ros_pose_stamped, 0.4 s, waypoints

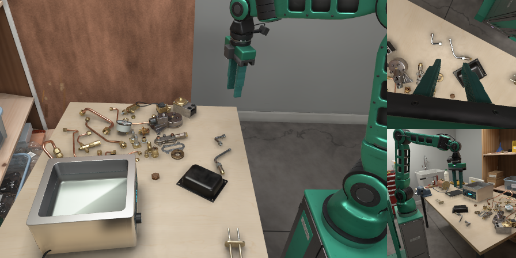R 606 -406 296, -1 0 -100, -30 95 0, 45. Camera 774 502 830, -3 -79 -62, -100 1 4
pose: {position: {x: 0.6055, y: -0.4060, z: 0.2955}, orientation: {x: 0.154, y: -0.988, z: -0.001, w: 0.003}}
gripper: {position: 0.0451}

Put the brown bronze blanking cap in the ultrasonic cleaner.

pose: {position: {x: 0.7255, y: -0.3432, z: 0.2176}, orientation: {x: 0.250, y: -0.968, z: 0.000, w: -0.001}}
